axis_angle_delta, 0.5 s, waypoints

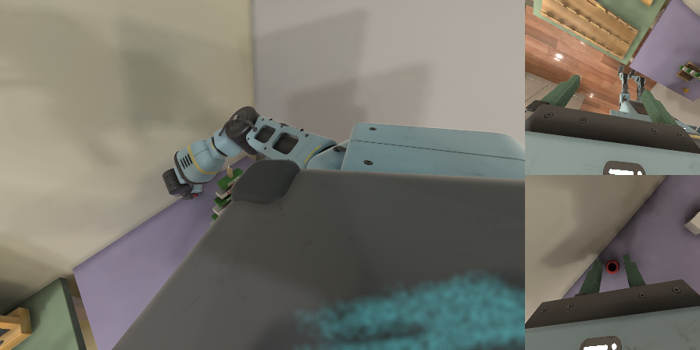R 612 -375 21, 31 -39 -87, -78 -62 0, 38. L 372 344 609, 0 0 -100, 0 -100 0, 110. Base. Head -63 45. Camera 115 -72 622, 32 -63 -71, -89 -46 0

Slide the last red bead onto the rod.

right position: 0.0 -0.1 -0.4; rotation: -0.18 -0.96 0.24 0.1; gripper: 1.5
left position: 0.0 0.0 0.0; rotation: 0.34 0.94 0.01 0.2
base: 0.0 0.0 0.0
